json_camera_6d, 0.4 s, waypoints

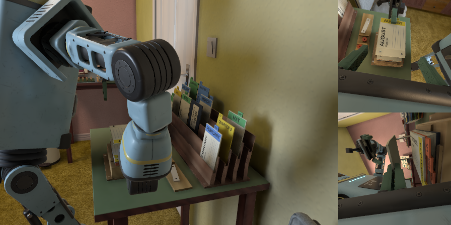R -128 91 829, -28 -37 88, -4 93 38, 3. L -178 -61 964, 14 86 -49, -98 4 -20, 110. Base. Camera 470, 2 -95 -31
{"right": {"position": [-0.128, 0.091, 0.829], "rotation": [0.958, -0.073, 0.277, -0.038, 0.926, 0.376], "gripper": 0.003}, "left": {"position": [-0.178, -0.061, 0.964], "rotation": [0.150, -0.503, -0.851, -0.979, 0.043, -0.198], "gripper": 0.110}, "base": [0.000, 0.000, 0.000]}

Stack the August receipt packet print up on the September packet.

{"right": {"position": [-0.128, 0.099, 0.831], "rotation": [0.958, -0.076, 0.277, -0.029, 0.934, 0.355], "gripper": 0.000}, "left": {"position": [-0.178, -0.062, 0.964], "rotation": [0.153, -0.505, -0.850, -0.978, 0.044, -0.202], "gripper": 0.110}, "base": [0.000, 0.000, 0.000]}
